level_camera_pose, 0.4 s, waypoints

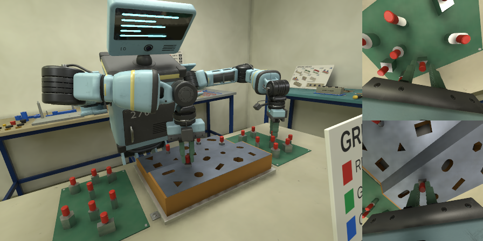R 0 283 515, 0 100 1, 99 0 11, 15. L 408 331 789, 0 100 0, 20 0 98, 34. Base. Camera 378, -2 29 96, 100 7 0
R500571379500600501599500511015 L602583447500600500520500598034 B500500500

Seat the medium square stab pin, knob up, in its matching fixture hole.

R500571379500600501599500511034 L602583447500600500520500598010
